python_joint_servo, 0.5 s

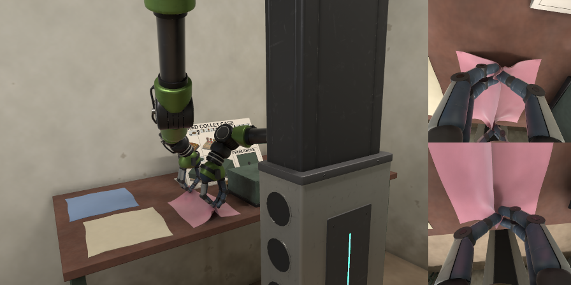R joints -27 -8 93 36 -68 109, 365 -11 49, 0 -3 -100, -1 -100 3, 0, tips 0 -5 142, 12 6 145, -12 7 145. L joints -19 24 52 40 -67 96, 560 -11 49, 0 3 -100, -1 -100 -3, 0, tips 0 3 141, 12 -9 144, -12 -7 144. Torso joints 832. Base. Camera -531 481 474, 86 -48 -20, -49 -87 -4
right.servo_j([-0.479, -0.147, 1.616, 0.628, -1.195, 1.904])
right.gripper.move(0.000)
right.move_thumb(0.000, -0.005, 0.142)
right.move_index(0.012, 0.006, 0.145)
right.move_middle(-0.012, 0.007, 0.145)
left.servo_j([-0.337, 0.411, 0.910, 0.690, -1.171, 1.669])
left.gripper.move(0.000)
left.move_thumb(0.000, 0.003, 0.141)
left.move_index(0.012, -0.009, 0.144)
left.move_middle(-0.012, -0.007, 0.144)
torso.move(0.832)
base.move(0.000, 0.000, 0.000)

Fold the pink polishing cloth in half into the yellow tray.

right.servo_j([-0.479, -0.165, 1.768, 0.602, -1.306, 1.987])
right.move_thumb(0.000, 0.013, 0.131)
right.move_index(0.012, -0.009, 0.137)
right.move_middle(-0.012, -0.009, 0.137)
left.servo_j([-0.338, 0.367, 1.117, 0.654, -1.298, 1.777])
left.move_thumb(0.000, -0.012, 0.132)
left.move_index(0.012, 0.003, 0.138)
left.move_middle(-0.012, 0.009, 0.137)
